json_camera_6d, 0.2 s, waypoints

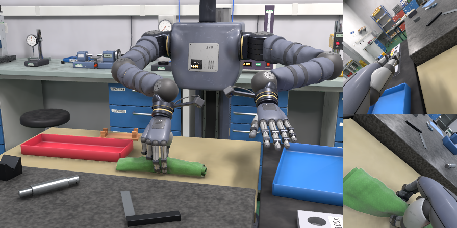R -25 146 1099, 0 97 25, -23 25 -94, 24, tips 15 23 125, 24 63 127, 7 62 127, -9 40 66, -21 39 60. L 240 100 1007, -1 100 -6, 6 6 100, 30, tips 55 -104 74, 27 -143 97, 5 -153 102, -18 -144 98, -40 -122 85. Base. Camera 1238, -1 -97 -26
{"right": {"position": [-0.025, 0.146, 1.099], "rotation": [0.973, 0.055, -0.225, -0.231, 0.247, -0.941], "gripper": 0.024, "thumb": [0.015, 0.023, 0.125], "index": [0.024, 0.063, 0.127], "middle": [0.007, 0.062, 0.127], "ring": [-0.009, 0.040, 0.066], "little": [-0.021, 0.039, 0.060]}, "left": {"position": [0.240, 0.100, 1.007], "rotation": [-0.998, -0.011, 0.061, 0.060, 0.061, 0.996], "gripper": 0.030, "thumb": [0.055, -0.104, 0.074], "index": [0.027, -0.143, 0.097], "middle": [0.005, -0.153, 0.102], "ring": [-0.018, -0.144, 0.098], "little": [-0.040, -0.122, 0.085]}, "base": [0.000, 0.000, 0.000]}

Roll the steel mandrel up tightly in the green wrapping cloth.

{"right": {"position": [-0.024, 0.146, 1.099], "rotation": [0.973, 0.055, -0.225, -0.231, 0.248, -0.941], "gripper": 0.010, "thumb": [0.015, 0.028, 0.124], "index": [0.024, 0.055, 0.126], "middle": [0.006, 0.058, 0.125], "ring": [-0.010, 0.041, 0.066], "little": [-0.021, 0.039, 0.060]}, "left": {"position": [0.240, 0.100, 1.007], "rotation": [-0.998, -0.010, 0.061, 0.060, 0.061, 0.996], "gripper": 0.030, "thumb": [0.055, -0.104, 0.074], "index": [0.027, -0.143, 0.097], "middle": [0.005, -0.153, 0.102], "ring": [-0.018, -0.144, 0.098], "little": [-0.040, -0.123, 0.085]}, "base": [0.000, 0.000, 0.000]}
